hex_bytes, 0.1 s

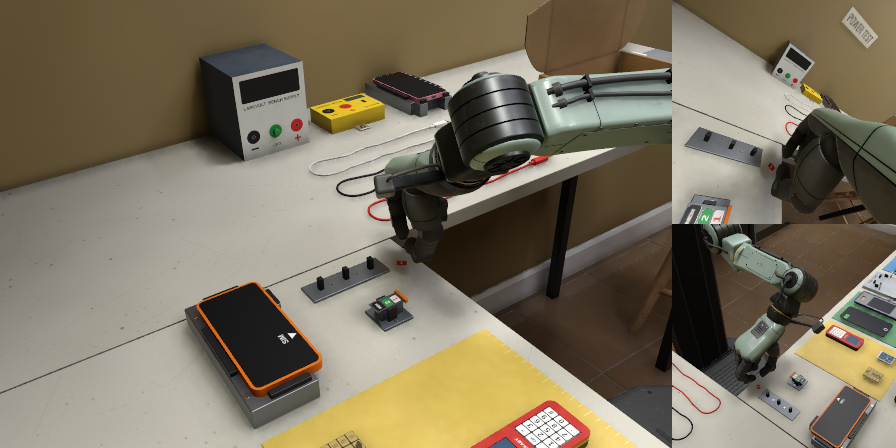R 66 433 650, -5 99 10, -25 -11 96, 3, tips 22 40 129, 24 73 131, 8 52 89, -13 48 80. Camera 461, -3 52 85, 100 6 0

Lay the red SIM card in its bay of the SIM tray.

8008008008308378DAF9E800800800800800800800800800800800800
